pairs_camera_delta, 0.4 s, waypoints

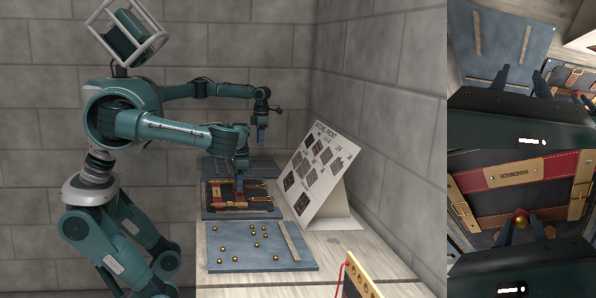R 54 139 1390, -1 96 27, -15 -27 95, 36. L 158 -30 1640, -2 96 26, 6 26 -96, 48. Base. Camera 539, 2 -96 -27

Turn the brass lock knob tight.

R: position x=+0 y=+1 z=+0 rotation rx=+0.8 ry=-44.0 rz=-12.3 | L: position x=+0 y=+0 z=+0 rotation rx=+0.0 ry=-0.1 rz=+0.2 | base forward=+0 left=+0 turn_left=+0.0
